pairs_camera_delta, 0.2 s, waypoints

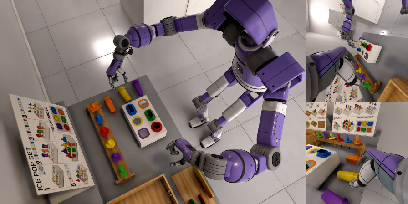R -175 -94 1340, 31 78 54, -81 52 -28, 35, tips 15 13 125, 15 81 125, 6 43 75, -10 40 66. L 71 214 1003, -63 46 63, 22 88 -42, 32, tips 15 -14 124, 15 -80 126, 7 -43 74, -10 -40 66. Base. Camera 1234, 3 -44 -90

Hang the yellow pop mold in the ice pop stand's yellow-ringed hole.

R: position x=+0 y=+0 z=+0 rotation rx=+0.1 ry=+0.0 rz=+0.0 grip=-2 thumb thumb_x=+0 thumb_y=+0 thumb_z=+0 index index_x=+0 index_y=-4 index_z=+0 middle middle_x=+0 middle_y=+0 middle_z=+0 ring ring_x=+0 ring_y=+0 ring_z=+0 | L: position x=+0 y=+0 z=+0 grip=+1 thumb thumb_x=+0 thumb_y=+0 thumb_z=+0 index index_x=+0 index_y=+0 index_z=+0 middle middle_x=+0 middle_y=+0 middle_z=-1 ring ring_x=+0 ring_y=+0 ring_z=+0
